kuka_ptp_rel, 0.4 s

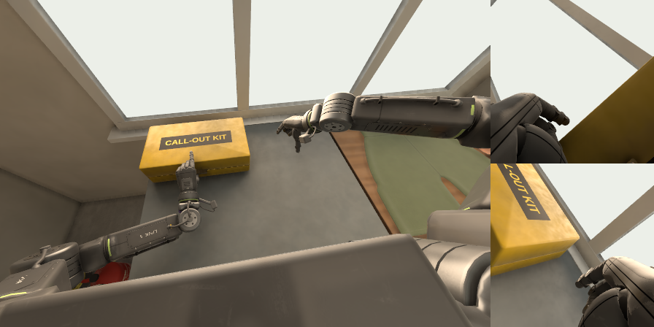R joints 107 67 -119 125 62 -45 44, 474 -210 173, 0 0 -100, 90 44 0, 61, tips 12 -11 103, 13 89 104, 5 37 62, -8 34 55, -18 33 50. L joints 26 43 -82 110 -73 -77 110, 481 128 87, 90 0 -43, -43 0 -90, 61, tips 13 11 103, 13 -88 104, 6 -36 62, -8 -34 55, -18 -33 50. Torso joints 739. Base. Head -9 56. Camera 123 -11 597, 55 -8 -83, -15 -99 0

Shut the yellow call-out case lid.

L: PTP_REL {A1 -3.46, A2 -0.92, A3 3.50, A4 -1.38, A5 -2.86, A6 1.92, A7 0.72}
L: GRIP(58.2)
L: SET_thumb({thumb_x 0.0, thumb_y -1.0, thumb_z 0.2})
